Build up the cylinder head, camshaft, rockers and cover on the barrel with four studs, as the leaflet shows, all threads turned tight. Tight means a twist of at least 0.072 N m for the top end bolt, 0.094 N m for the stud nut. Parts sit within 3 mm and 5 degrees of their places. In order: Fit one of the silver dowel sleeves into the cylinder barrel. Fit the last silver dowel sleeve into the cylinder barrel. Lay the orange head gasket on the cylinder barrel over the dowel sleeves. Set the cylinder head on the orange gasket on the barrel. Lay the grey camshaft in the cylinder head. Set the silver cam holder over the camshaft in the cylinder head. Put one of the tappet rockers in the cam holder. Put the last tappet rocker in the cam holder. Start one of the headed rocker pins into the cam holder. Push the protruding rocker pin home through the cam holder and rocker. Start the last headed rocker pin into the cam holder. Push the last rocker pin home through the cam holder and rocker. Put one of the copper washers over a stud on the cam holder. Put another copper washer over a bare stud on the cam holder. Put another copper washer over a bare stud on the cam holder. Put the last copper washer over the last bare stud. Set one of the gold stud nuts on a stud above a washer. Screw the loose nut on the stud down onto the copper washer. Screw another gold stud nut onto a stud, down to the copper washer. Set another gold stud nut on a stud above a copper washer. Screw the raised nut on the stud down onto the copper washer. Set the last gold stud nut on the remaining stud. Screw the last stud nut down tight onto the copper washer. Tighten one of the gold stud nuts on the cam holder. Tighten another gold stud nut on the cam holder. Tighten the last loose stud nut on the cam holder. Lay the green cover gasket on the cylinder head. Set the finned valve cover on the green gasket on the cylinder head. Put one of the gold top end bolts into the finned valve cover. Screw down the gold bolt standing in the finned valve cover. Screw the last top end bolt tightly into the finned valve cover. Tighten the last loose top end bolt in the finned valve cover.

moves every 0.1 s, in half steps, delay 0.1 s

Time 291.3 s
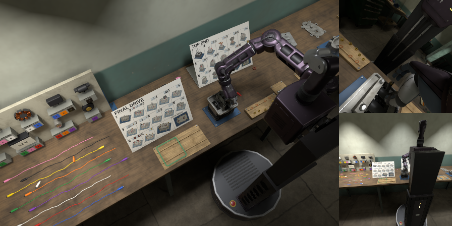C562 R570800434499600505554505416045t512511604i520568606m505569605r492533552l482533547e611727466

R501466497l501500501
R498492496r500501501l501500501
Rl500500501
Rr500501501l500500501
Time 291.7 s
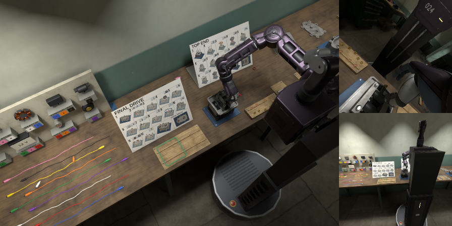C562 R570793434499600505554505416045t512511604i520568606m505569605r492533554l482533548e612720466

Rt501499500i500501500m500499500l500500501
Rt500495501i498507501m499490496
Rt500487501i496514500m499475483
Rt500482500i494518499m500471467
